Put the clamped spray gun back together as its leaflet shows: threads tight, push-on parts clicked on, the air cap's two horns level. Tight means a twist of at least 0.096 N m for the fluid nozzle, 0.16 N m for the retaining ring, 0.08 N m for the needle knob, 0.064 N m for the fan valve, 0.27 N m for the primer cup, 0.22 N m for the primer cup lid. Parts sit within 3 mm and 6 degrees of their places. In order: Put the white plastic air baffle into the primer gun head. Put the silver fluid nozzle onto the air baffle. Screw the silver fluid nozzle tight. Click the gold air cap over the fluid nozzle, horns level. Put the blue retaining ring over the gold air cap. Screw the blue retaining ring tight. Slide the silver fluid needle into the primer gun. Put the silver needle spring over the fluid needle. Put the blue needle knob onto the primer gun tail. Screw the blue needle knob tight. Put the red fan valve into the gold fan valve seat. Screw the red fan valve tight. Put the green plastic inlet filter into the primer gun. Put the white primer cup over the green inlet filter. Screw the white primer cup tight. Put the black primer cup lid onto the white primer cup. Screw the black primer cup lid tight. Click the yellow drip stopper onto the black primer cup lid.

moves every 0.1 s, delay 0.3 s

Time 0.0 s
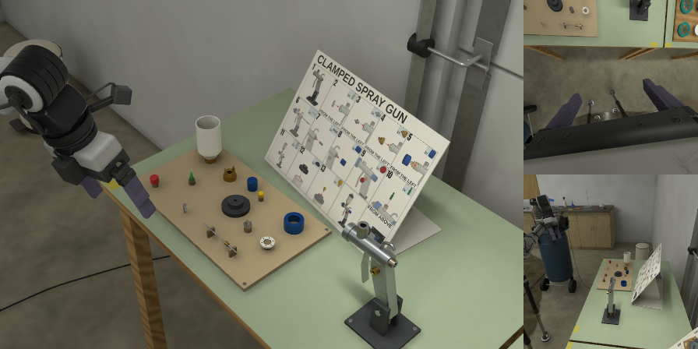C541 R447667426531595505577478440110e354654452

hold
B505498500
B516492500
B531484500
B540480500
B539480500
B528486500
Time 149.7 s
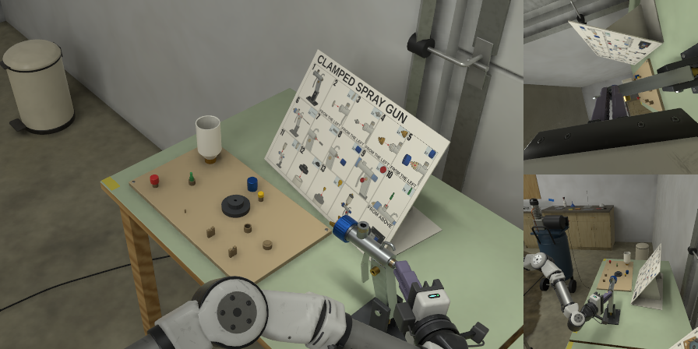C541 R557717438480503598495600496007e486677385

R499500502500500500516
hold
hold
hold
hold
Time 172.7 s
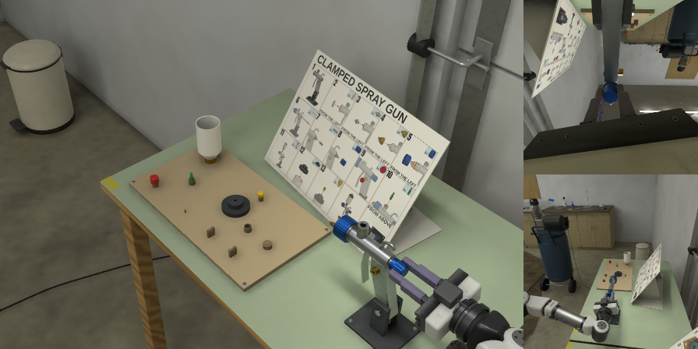C541 R557717438436500577424513436023e522697342

R500499501461500546500
R501499501461501546500
R501499501461501546500e504489499
R501499501461501546500
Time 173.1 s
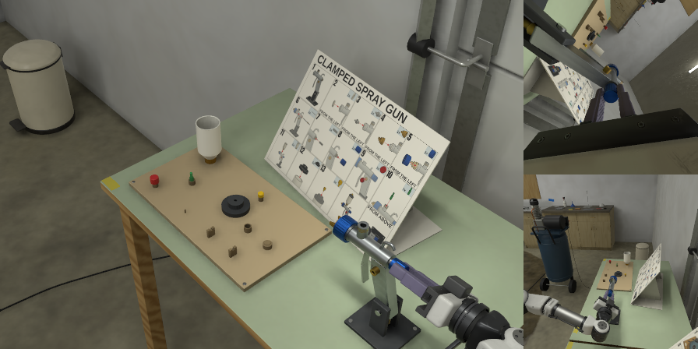C541 R556717438436500576442435451023e523693342

R501500501461501546500
R502500501461501547500
R502500501461501547500
R502500501461501546500
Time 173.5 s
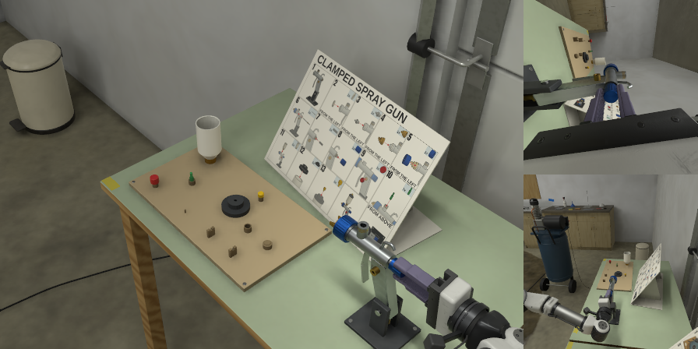C541 R556717438435500576496400498023e525690341

R501500501461501546500
R501500501460501546500
R501501501460501546500
R501501501461501546500e501499500
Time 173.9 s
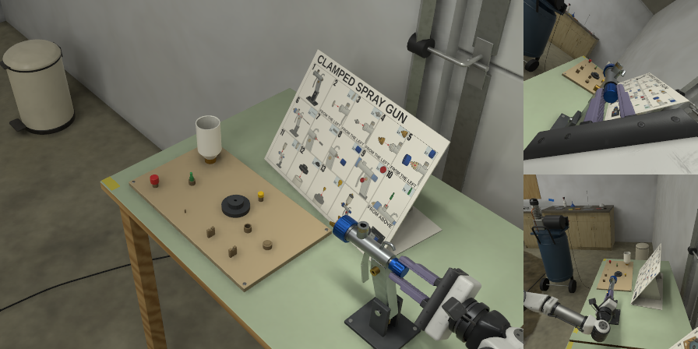C541 R556717438435500576554429546023e526688341

R501501501461501546500
R501501500460501546500
R501501500460501546500
R501501500461501546500
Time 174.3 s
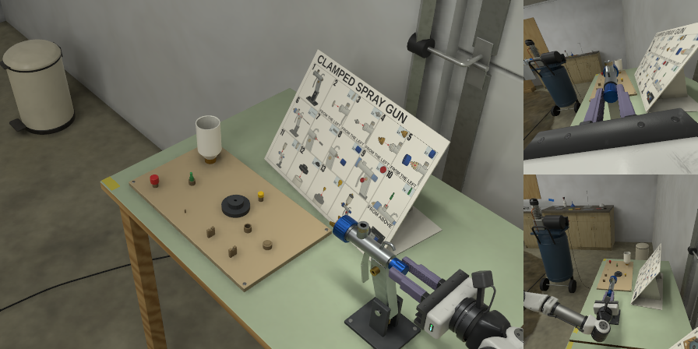C541 R556717438435500576576505565023e527687340

R501501500461501546514e496504503
R501500500460500546500
R500500500463500543500
R500500500476500528500
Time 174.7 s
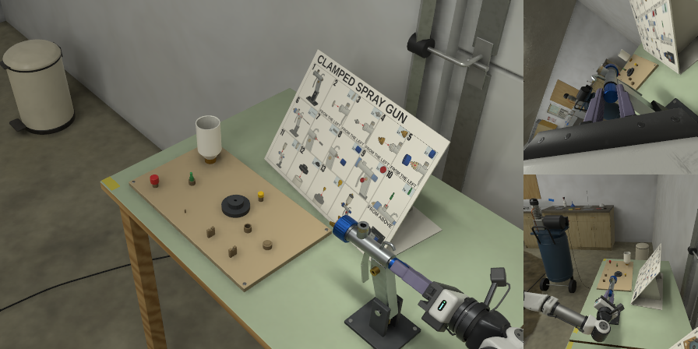C541 R556717438436499577548577541023e528686340

R500500500492500509500
R500500500512500485500
R500500500528500467500
R500500500536500457500
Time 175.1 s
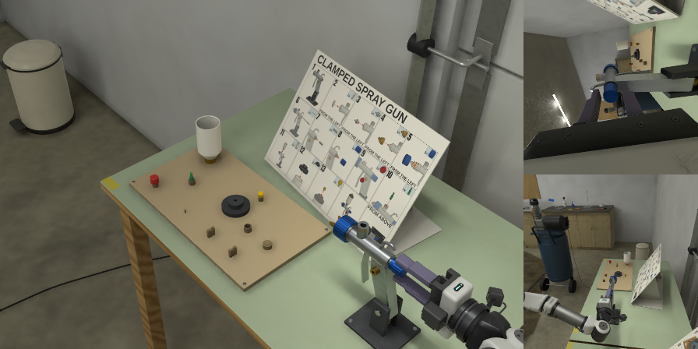C541 R556717438436500577504600503037e527686340

R501500499538500456500
R500500499538500456500
R499500500538500456500e496505502
R499501500538500456500
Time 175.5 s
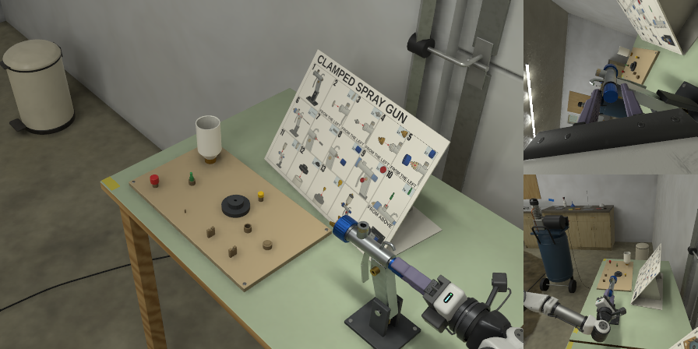C541 R557717438436500577545581537037e526688341

R500500500538500456500
R500500500537500456500
R500500500537500456500
R500501500538500456500e500507501
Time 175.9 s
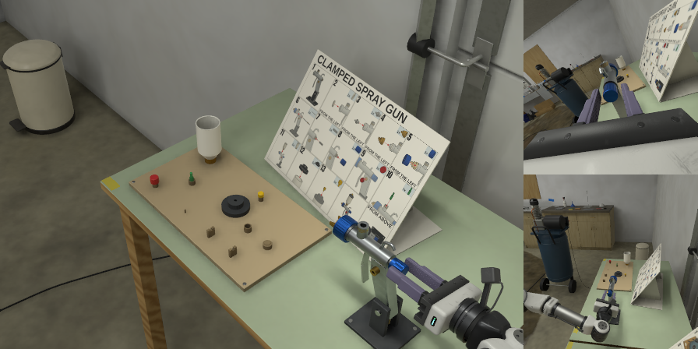C541 R557717438436500577576514563037e524690342

R500500500538499456500
R500500500538499456500
R499500500537500456500
R499501500538500457500
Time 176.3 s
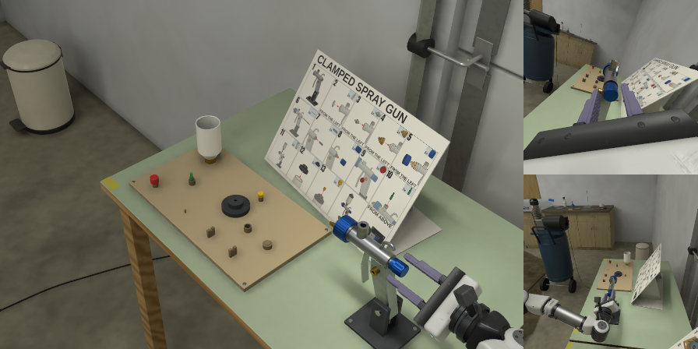C541 R557717438436500577561439551037e523694342

R500500500538500457500e497507499
R500501500538500456500
R500500500538500456500
R499501500537500456500
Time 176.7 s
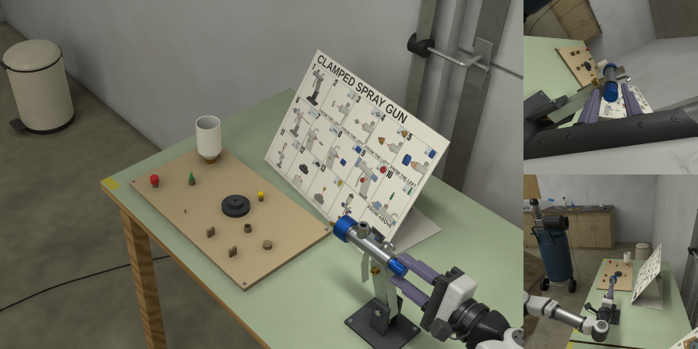C541 R557717438436500577509401508037e522697342

R500500500538500456500
R500500500538500456500e499507499
R500500500538500456500
R500500500537500456500
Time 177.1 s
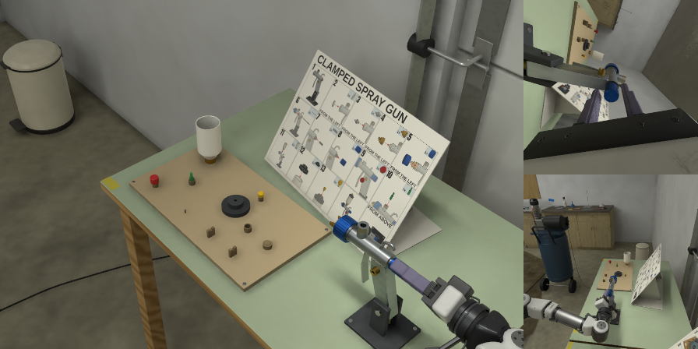C541 R557717438436500577452422460037e521701342

R500501500537500456500
R500500500538500456500e500506499
R500501500538500456477
R500500500538500456500
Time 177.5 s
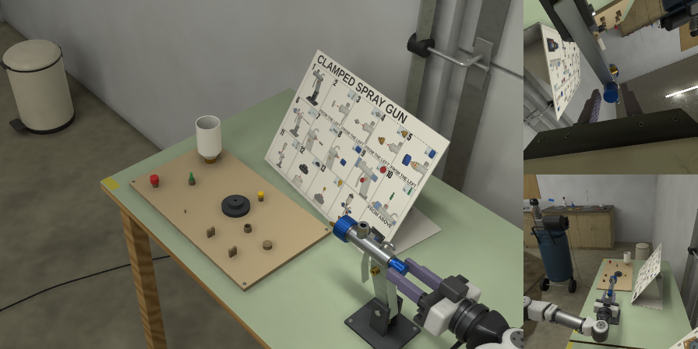C541 R557717438436500577424491436037e521704341

R500501500535500459500
R500500500523500473500
R499500500510500489500
hold
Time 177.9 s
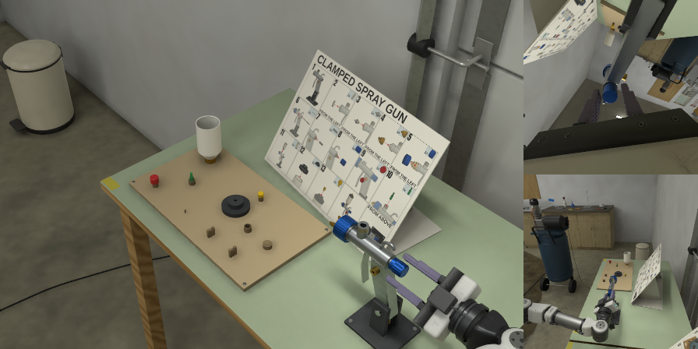C541 R557717438436500577442565451033e521707341

hold
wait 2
R499501500485499517500
R499501500471499534500
R499501500462500544500e499490503
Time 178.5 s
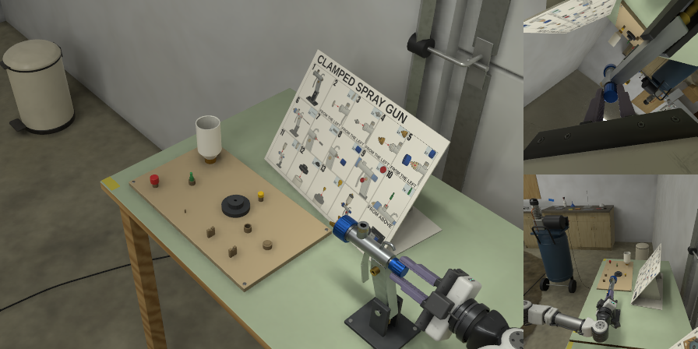C541 R557716438436500577454581462023e521709340

R499500500462500545500
R499500500462500545500
R500500500462500544500
R500500501463500544500e502488502
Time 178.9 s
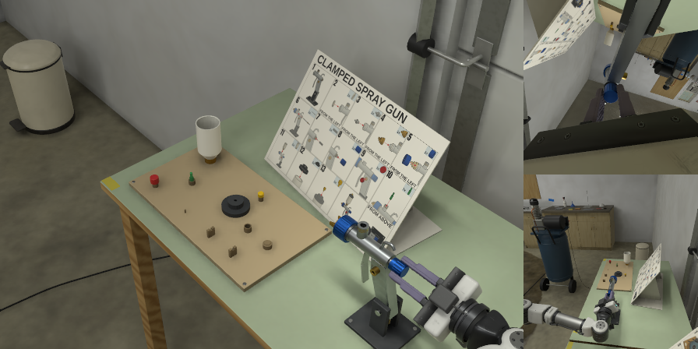C541 R557717438436500577431544443023e521707341

R500500501463500544500
R500500501462500544500
R501500501462500544500
R501500501462500544500
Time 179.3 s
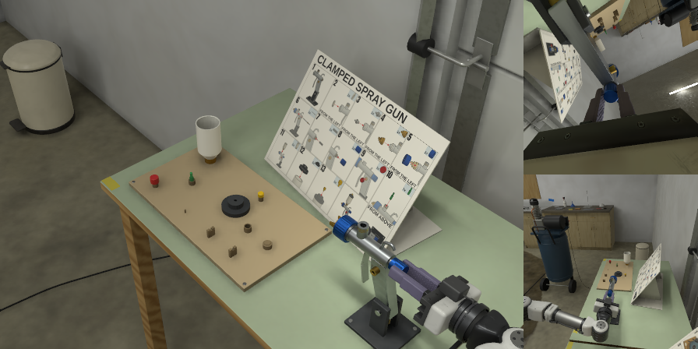C541 R557717438436500577428466440023e521703342

R501500501462500544500
R501500501462501544500e501490501
R501500501462501544500
R501500501462501544500
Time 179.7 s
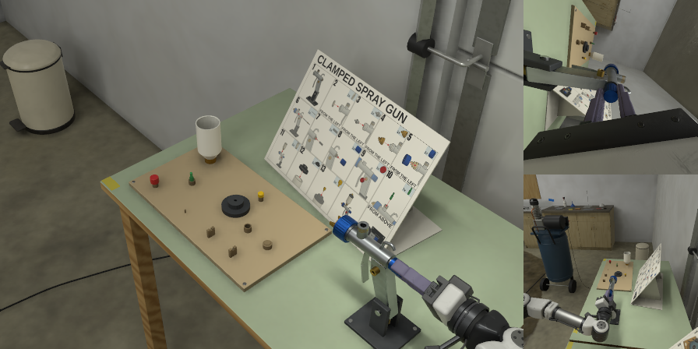C541 R556717438436500576469409474023e521700342

R501500501463501544500
R502500501463501544500e505491500
R502501501462501544500
R502501501462501544500
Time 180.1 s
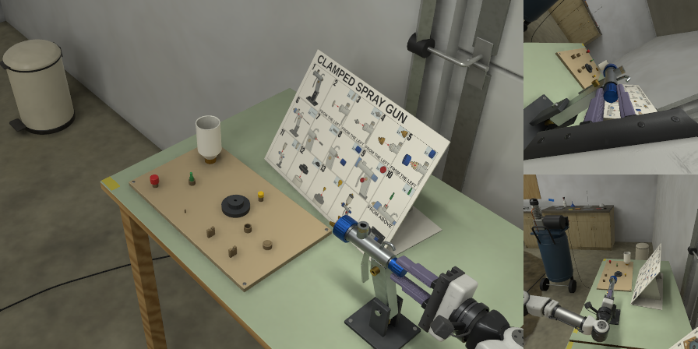C541 R556716438436500576528407524023e522696342

R501501501462501544500
R501501501462501544500
R501501501462501544500e505489499
R501501501462501544500
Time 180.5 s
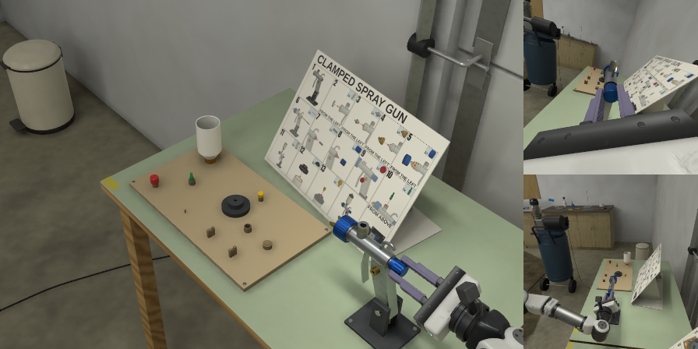C541 R556716438435500576571462560023e523693342

R501501500462501544500
R501501500462501544500
R501500500462501544514
R501500500462500544500
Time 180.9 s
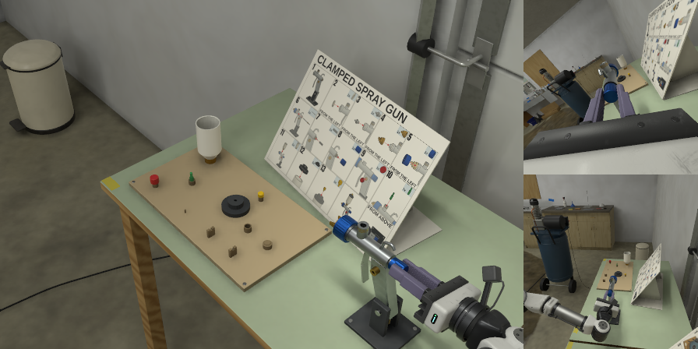C541 R556716438435500576570540559023e525690341

R501500500465500541500
R501500500477500527500
R500500500492501508500
R500500500513501485500
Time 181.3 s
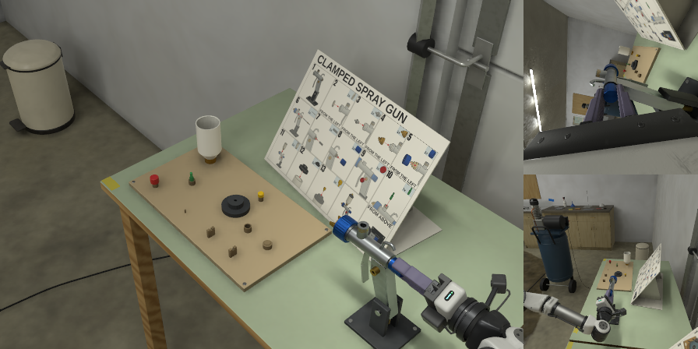C541 R556717438436500576527594523027e527688341

R499499500528500467500
R500500500536500457500
R500500500538500455500
R500500500539500455500e500504501
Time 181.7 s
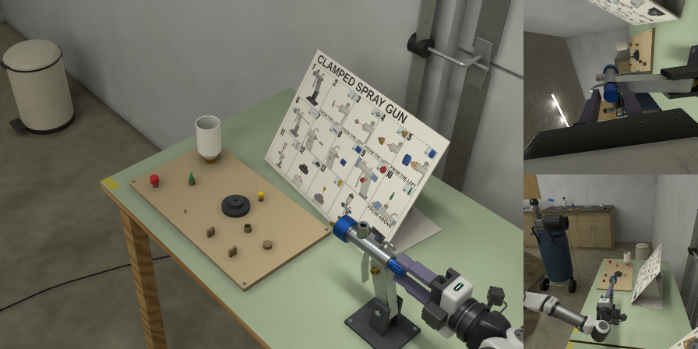C541 R557717438436500577511599510037e526687341

R499501500539500455500
R500500500539500455500
R499501500538500455500
R500500500538500455500e499505501
